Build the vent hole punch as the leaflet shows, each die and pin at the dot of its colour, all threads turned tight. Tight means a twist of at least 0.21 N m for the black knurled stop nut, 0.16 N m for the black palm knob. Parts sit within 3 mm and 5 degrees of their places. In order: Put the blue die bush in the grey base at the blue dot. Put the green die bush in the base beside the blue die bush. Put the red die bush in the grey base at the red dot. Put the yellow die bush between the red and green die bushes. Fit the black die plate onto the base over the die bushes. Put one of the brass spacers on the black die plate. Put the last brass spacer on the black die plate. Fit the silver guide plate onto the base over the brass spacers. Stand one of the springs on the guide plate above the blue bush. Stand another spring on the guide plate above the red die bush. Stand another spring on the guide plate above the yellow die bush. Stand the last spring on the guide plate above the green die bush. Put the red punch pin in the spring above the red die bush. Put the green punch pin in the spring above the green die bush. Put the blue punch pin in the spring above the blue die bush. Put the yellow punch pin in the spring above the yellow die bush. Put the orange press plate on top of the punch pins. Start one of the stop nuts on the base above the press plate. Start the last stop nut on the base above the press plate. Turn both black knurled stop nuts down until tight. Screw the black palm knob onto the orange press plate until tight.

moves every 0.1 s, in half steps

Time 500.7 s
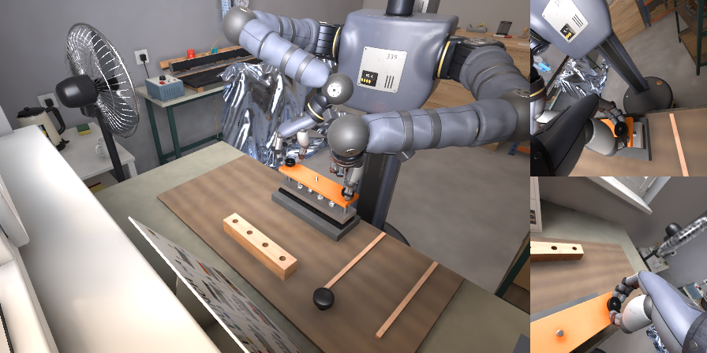C534 R513614439500600500401500513022t514528624i524566626m506564625r490543556l478542551e480537480 L545614404500600501467501406022t515473624i524436625m506435625r490457556l478458551e610560387

R501500497500498500500t501503500i500498500m500499500e507490496 L498500501497498499500t500497499i500501499m500502499
R502500499500494500500t500499500i500501500m500501500e506482499 L500500500498492501500t500501500i500499500m500499500
R500500500500482500500t500498500i500503500m500502500e501484506 L500500500498482501500t500502500i500498500m500498500
R500500500500464500500t500497500i500503500m500504500 L500500500500464500500t500503500i500497500m500497500e532494492
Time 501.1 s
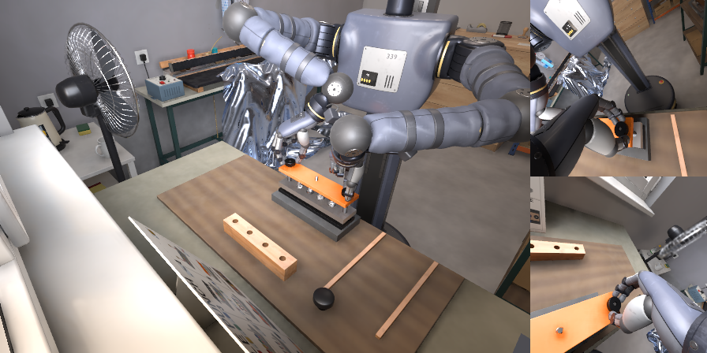C534 R513614439500600500400500507025t514527624i524568626m506566625r490543556l478542551e481535481 L545614404500600500473500404026t516475624i524435625m506433626r490457556l478458551e612560387

R497500499500432500500t500496500i500504500m500504500 L500500500499430498500t500504500i500496500m500496500
R498500501500402500500 L502500499497402499500
R499500503500388500500m500503500r500498504l500498504e452488586 L503500501498390501500i500497500r500501502l500501501e604494487
R501498502499388498500t501499500l500499503 L502498504501388502500r500502503l500501503
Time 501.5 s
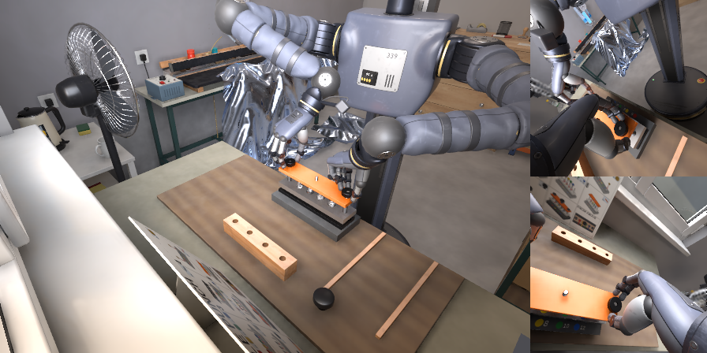C534 R513614438500600501416500446032t514523624i524572626m506570625r490543556l478542551e473532492 L545614403501600499535499406033t516478624i524431625m506429626r490457556l478459551e628559384

R498498501499396498500i500499499r500498507l501498506e455498604 L500498504501394502500i499498500r500502507l501502506e588476500
R497498499497402499500r500500504 L499500503500400500500t500499500r500500505e570454504
R497498499497412499500r500500503l500500503 L500500500500412500500r500501503l500501503
R498498501499424498500t500499500r500500502l500500502 L500500500500424500500r500500502l500500502
